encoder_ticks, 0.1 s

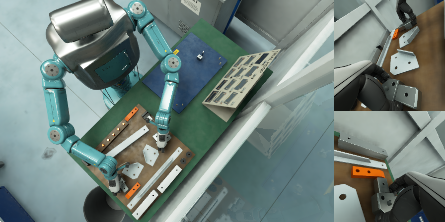R joints 66 39 -58 69 30 -74 68, 646 -383 30, -1 0 -100, 77 -64 -1, 50, tips 16 13 125, 21 77 125, 5 79 125. L joints 80 2 -84 55 61 -48 19, 619 -57 30, 0 0 -100, -78 63 0, 49, tips 15 -15 124, 21 -79 126, 4 -80 126. Torso joints 282. Base. Camera 705 -87 1201, -18 15 -97, 63 77 0
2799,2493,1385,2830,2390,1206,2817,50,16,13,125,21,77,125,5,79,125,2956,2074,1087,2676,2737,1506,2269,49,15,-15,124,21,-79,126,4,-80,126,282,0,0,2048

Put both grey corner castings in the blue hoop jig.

2812,2504,1394,2858,2399,1176,2811,35,17,42,119,21,59,121,5,65,122,2974,2086,1097,2706,2740,1479,2280,34,17,-44,117,20,-60,122,4,-68,123,283,0,0,2048
